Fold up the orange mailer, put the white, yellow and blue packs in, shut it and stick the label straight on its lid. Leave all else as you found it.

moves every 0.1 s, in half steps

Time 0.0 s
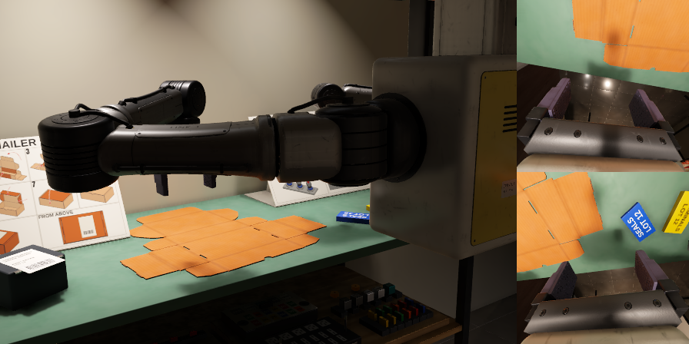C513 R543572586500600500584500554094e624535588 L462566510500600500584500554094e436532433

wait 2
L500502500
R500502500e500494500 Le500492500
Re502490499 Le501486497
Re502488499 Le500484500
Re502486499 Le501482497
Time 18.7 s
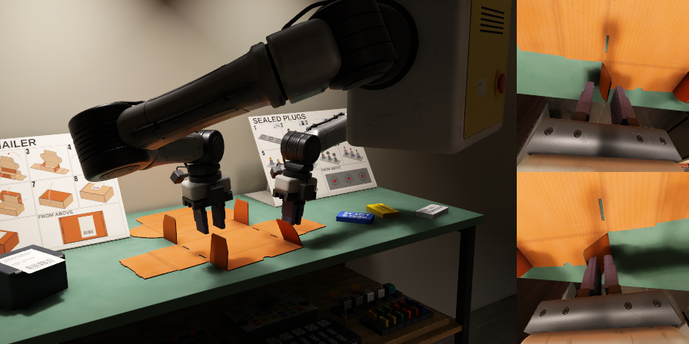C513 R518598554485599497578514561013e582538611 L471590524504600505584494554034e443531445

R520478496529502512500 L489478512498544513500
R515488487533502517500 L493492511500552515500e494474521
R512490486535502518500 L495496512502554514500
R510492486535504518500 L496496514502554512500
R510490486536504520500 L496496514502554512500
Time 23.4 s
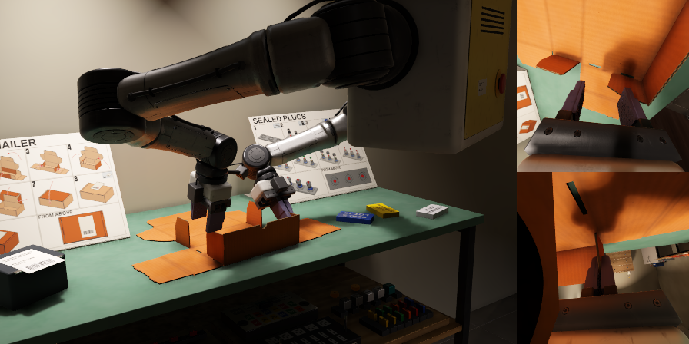C513 R516600562543571445579500561002e572542606 L468592535484597520559526424054e442519456

L500512500
R500500500500500500500
hold
hold
R502500499501500502532
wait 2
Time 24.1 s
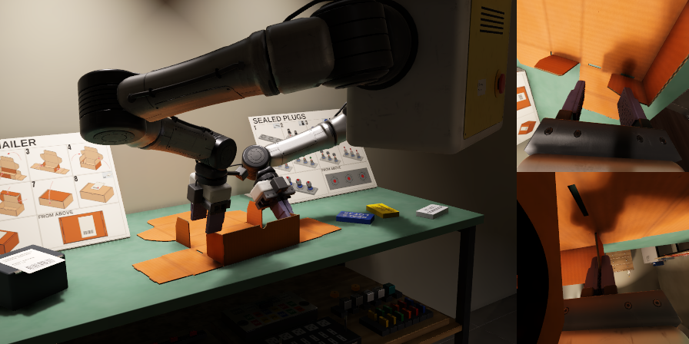C513 R516600562543571444579500561002e572542606 L468593535484597520559525424053e442519457

hold
hold
hold
R502500499
hold
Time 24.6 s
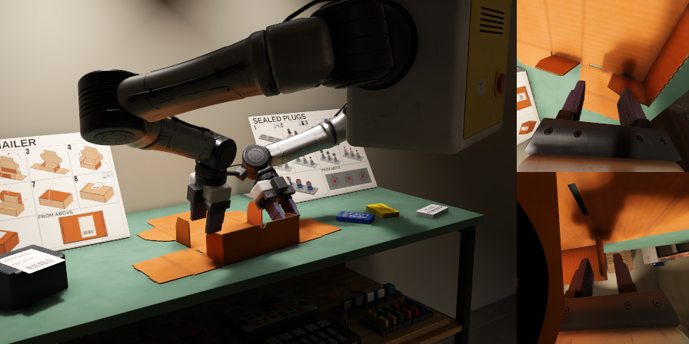C513 R516600562543571444579500561034e572542606 L468593535484597520559526424053e442519457

hold
hold
R497494505499500498506
R488484516
R472474536
R454470561
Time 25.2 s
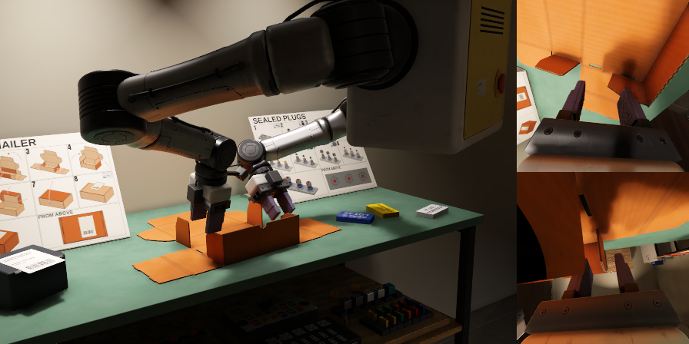C513 R512596568544571444579500561040e570540606 L468593535484597520559526424053e442519457

R441472578499500498500e448472494
R433478587497502497500e432472484
R433484587
R440488580497500499500
R445496570497500499500
